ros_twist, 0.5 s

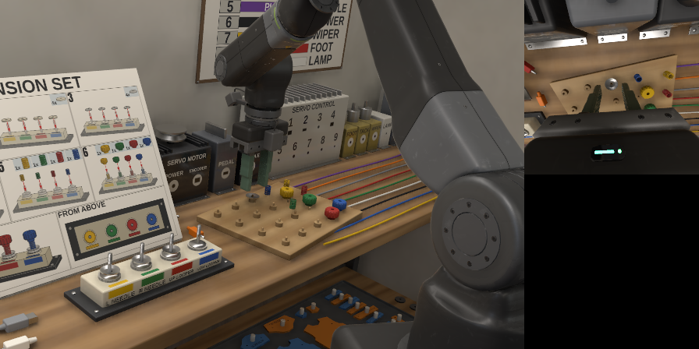R 655 106 54, 0 0 -100, 54 -84 0, 37. Base. Camera -448 431 492, 90 -28 -34, -25 -96 11

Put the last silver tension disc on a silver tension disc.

twist: {linear: {x: 0.000, y: -0.001, z: -0.008}, angular: {x: 0.00, y: 0.00, z: 0.00}}
gripper: {position: 0.037}
cmd_vel: {linear: {x: 0.000, y: 0.000}, angular: {z: 0.000}}
